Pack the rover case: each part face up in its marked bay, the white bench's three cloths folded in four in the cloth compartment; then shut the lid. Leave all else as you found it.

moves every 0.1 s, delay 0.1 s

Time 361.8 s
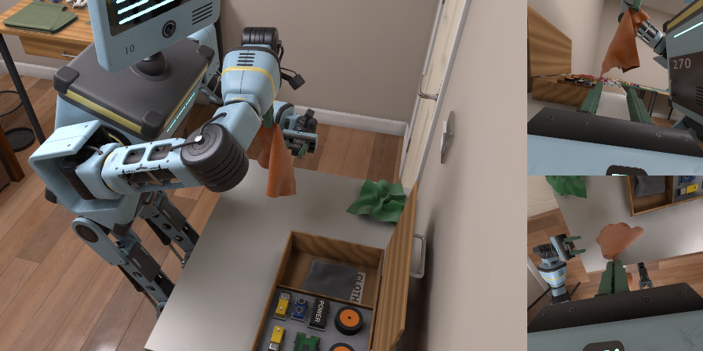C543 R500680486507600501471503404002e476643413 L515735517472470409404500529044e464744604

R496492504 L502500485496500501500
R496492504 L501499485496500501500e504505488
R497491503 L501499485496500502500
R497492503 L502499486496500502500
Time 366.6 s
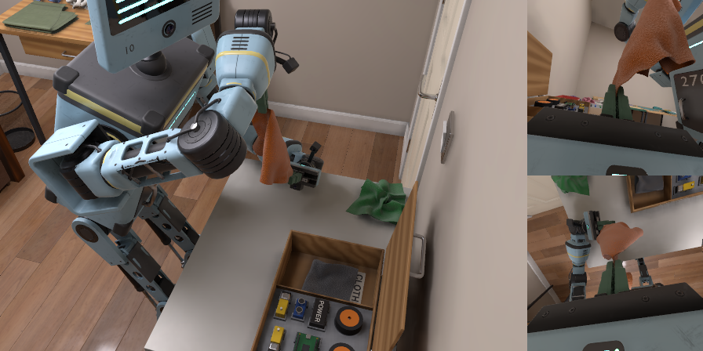C543 R496673489507600501471503404002e475639416 L512728485464451421409500542002e472752577

R499506495499496502500 L500492513513497495500
R498508494499495502500 L501491515515497494500e510483538
R498508494500495502500 L501490516516497493500
R498508493500494502500e498502492 L501490517517497493500
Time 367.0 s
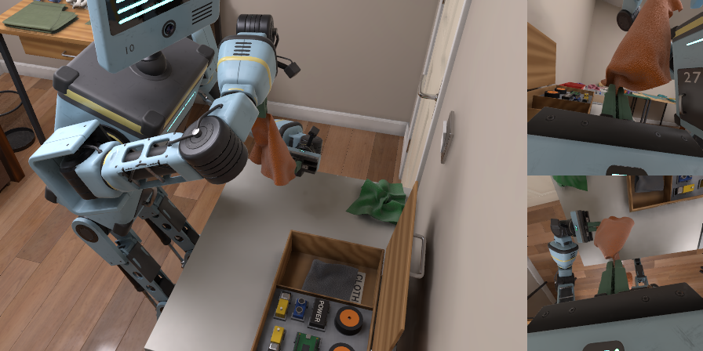C543 R496676487504600501478501402002e475642413 L512724491464471411407499538002e475745593

R498507493499494502500e497498495 L501490517516497494500
R498507494499495502500e497498495 L500490516516497494500
R499508494500495502500e497499494 L500490515517497495500
R499506495500496501500 L501489514517497497500
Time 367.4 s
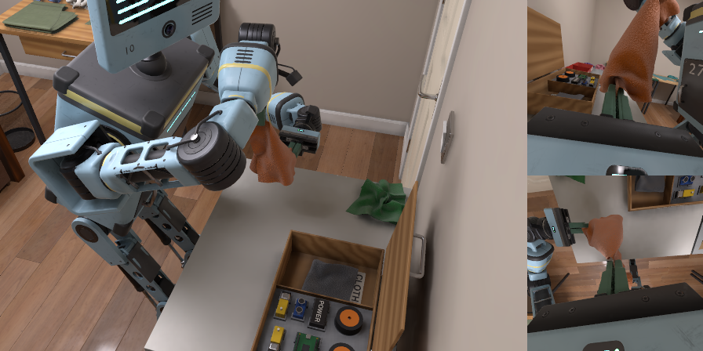C543 R495679484501600500486500401002e474641411 L512720498467498406406500533002e481732608

R499507496500496501500 L500490512517496500500
R499506496500496500500 L500489511517496501500
R500506496500496500500 L499489511517497501500
R500506496500497500500 L499489511517497501500
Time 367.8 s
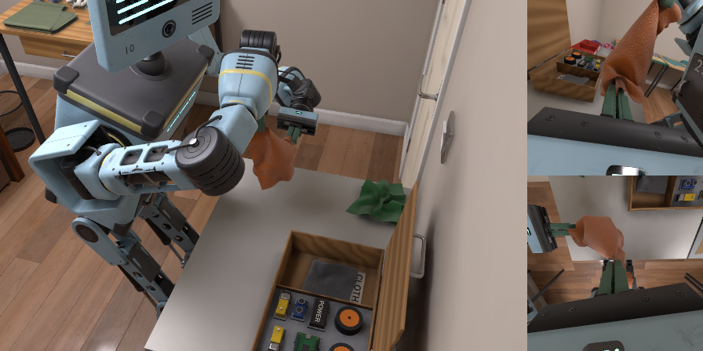C543 R495682482500600500493500400002e474643409 L512715504472524407404492527002e486718617

R499507496500497500500 L499489511518496502500
R499506497500496500500 L499489511518496502500
R499506497500496500500 L498488511518496502500
R500506496500496500500 L499488512517496502500
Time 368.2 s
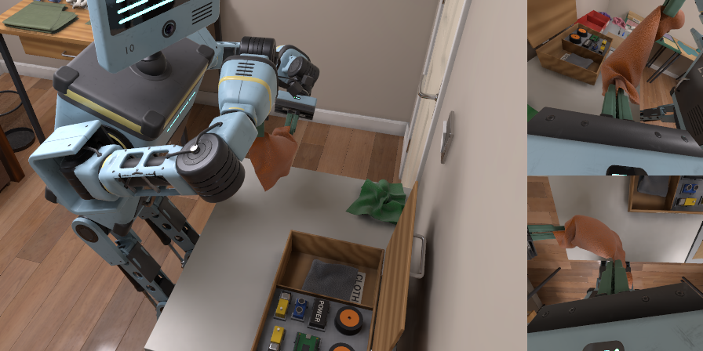C543 R494685480500600500498500400002e474646407 L512710508477548415403484518002e492706620

R500506496500497500500 L499489512517497502500
R500506496500497500500 L499489512517496502500
R499506497499497500500 L499488511518495501500
R499504498500497500500 L498488510517494501500
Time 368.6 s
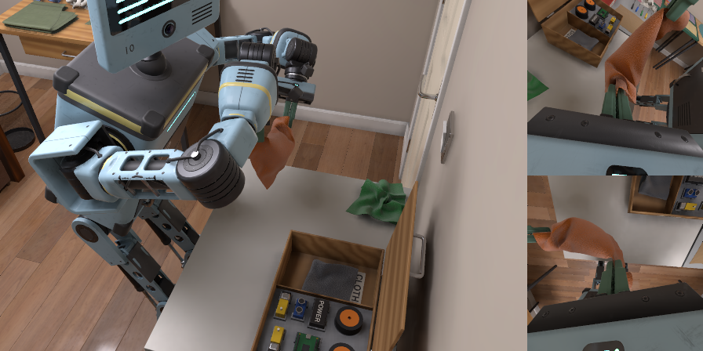C543 R494688479500600500503500400002e474647405 L512705514480568429403479506002e498698618

R500503498500498500500 L498489510516493501500
L499490509515491501500
L500490507514490501500
L499490507514489501500
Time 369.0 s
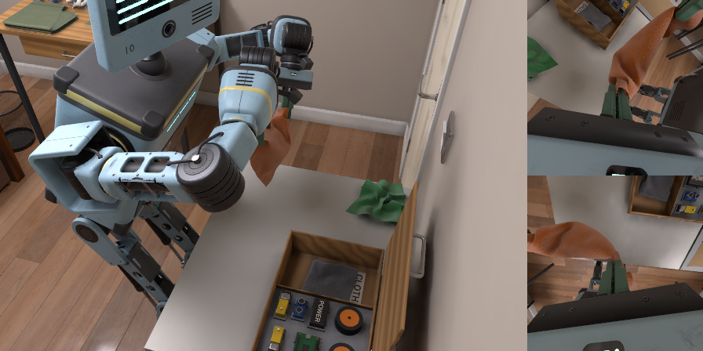C543 R494689478500600500505500400002e474648405 L511700518487583446403478489002e504691613

L499489507515489501500
L499489507515490501500
L498489508515490501500e513479485
L498489508514489500500e510474488
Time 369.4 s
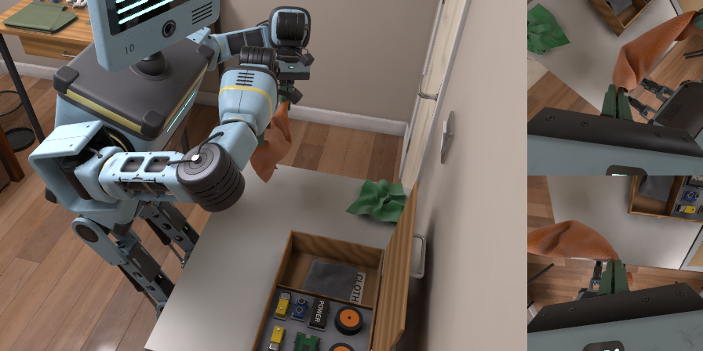C543 R494689478500600500505500400002e474648405 L511695521494593464407482469002e511683606

L498489508514489500500e508471489
L498489508514490501500e507472489
L499489507513491501500e505473490
L498493505510493501500e502477494
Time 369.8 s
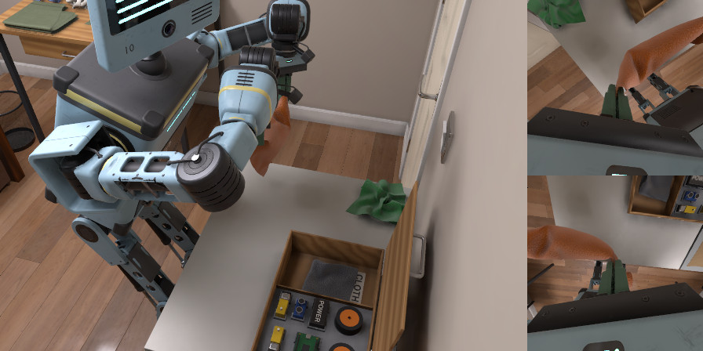C543 R494689478500600500505500400002e474648405 L510690525497599484413490451002e514670601

L499495503506495500500e500484498
Le499491500
hold
hold
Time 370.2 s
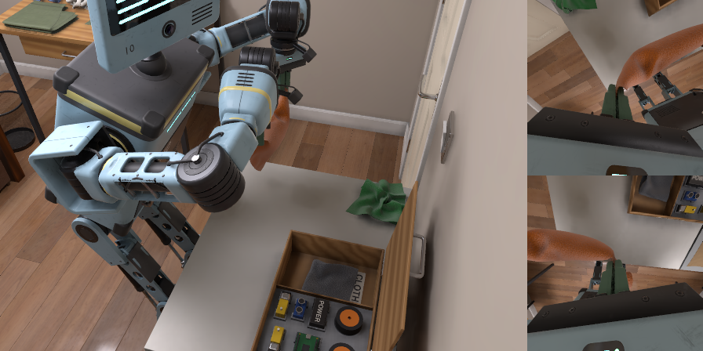C543 R494689478500600500505500400002e474648405 L510688526498600492416494446002e513665601

hold
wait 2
L500500501
R500500500500499500538
hold
